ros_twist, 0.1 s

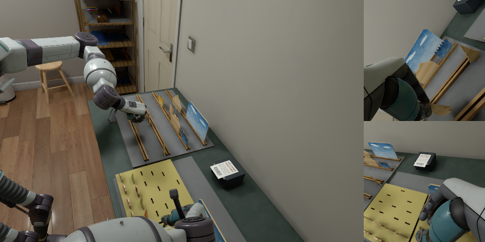R 747 -278 228, -53 39 -75, 82 46 -34, 19, tips 21 38 153, 30 78 154, 6 78 154. L 610 298 151, 3 40 -91, -97 -21 -12, 0, tips 21 -46 153, 25 -66 155, 9 -54 82. Base. Camera 685 -618 881, 13 77 -62, 99 -10 9

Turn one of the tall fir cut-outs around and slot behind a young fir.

right_twist: {linear: {x: 0.000, y: 0.000, z: 0.000}, angular: {x: 0.00, y: 0.00, z: 0.00}}
right_gripper: {position: 0.019}
right_thumb: {thumb_x: 0.000, thumb_y: 0.000, thumb_z: 0.000}
right_index: {index_x: 0.000, index_y: 0.000, index_z: 0.000}
right_middle: {middle_x: 0.000, middle_y: 0.000, middle_z: 0.000}
left_twist: {linear: {x: 0.048, y: -0.115, z: -0.003}, angular: {x: -0.02, y: 0.11, z: -1.31}}
left_gripper: {position: 0.001}
left_thumb: {thumb_x: 0.000, thumb_y: 0.000, thumb_z: 0.000}
left_index: {index_x: 0.000, index_y: 0.000, index_z: 0.000}
left_middle: {middle_x: 0.000, middle_y: 0.000, middle_z: 0.000}
cmd_vel: {linear: {x: 0.000, y: 0.000}, angular: {z: 0.00}}
